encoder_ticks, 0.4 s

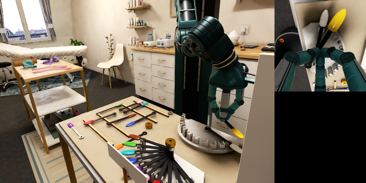R joints -33 35 71 42 -109 92, 440 314 113, 0 -1 -100, 69 -72 1, 0, tips 0 -9 153, 7 4 152, -6 4 153. Torso joints 731. Base. Camera 942 424 377, -71 -61 -35, -63 77 -6
1675,2445,2860,2521,802,3097,0,0,-9,153,7,4,152,-6,4,153,731,0,0,2048

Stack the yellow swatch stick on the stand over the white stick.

1674,2447,2845,2526,809,3087,0,0,1,147,-3,-2,145,5,-4,145,731,0,0,2048
